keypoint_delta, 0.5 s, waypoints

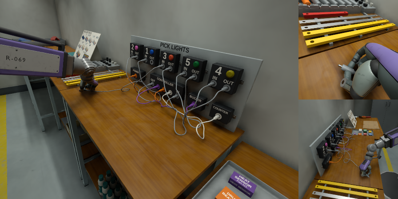R -361 387 807, -44 90 3, 19 6 98, 0, tips 19 38 104, 19 58 102, 7 32 70, -8 28 65, -17 30 57. Base. Camera 390, 3 46 89, 100 -6 0

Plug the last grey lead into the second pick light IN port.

R537442553490495531503498525t501516489i503486491m500499498r500500497l501501500 B500500500
